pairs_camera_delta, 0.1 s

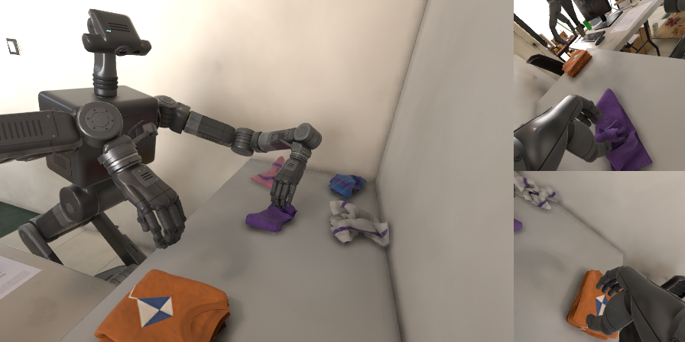R -190 117 546, -9 91 40, 92 23 -31, 50, tips 15 14 124, 21 79 125, 4 79 125, -12 79 122, -28 81 110. L 78 92 907, -9 92 39, 56 -28 78, 40, tips 15 -19 125, 21 -74 125, 4 -75 126, -12 -75 122, -28 -77 109. Base. Camera 1304, 9 -91 -40

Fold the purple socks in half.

R: position x=+0 y=+0 z=+0 grip=-1 thumb thumb_x=+0 thumb_y=-1 thumb_z=+0 middle middle_x=+0 middle_y=+0 middle_z=+0 ring ring_x=+0 ring_y=-1 ring_z=+0 little little_x=+0 little_y=+0 little_z=+0 | L: position x=+0 y=-8 z=-5 grip=+2 thumb thumb_x=+0 thumb_y=+1 thumb_z=+0 index index_x=+0 index_y=-2 index_z=+0 middle middle_x=+0 middle_y=-1 middle_z=+0 ring ring_x=+0 ring_y=-2 ring_z=+0 little little_x=+0 little_y=-2 little_z=+0 | base forward=+0 left=+0 turn_left=+0.0
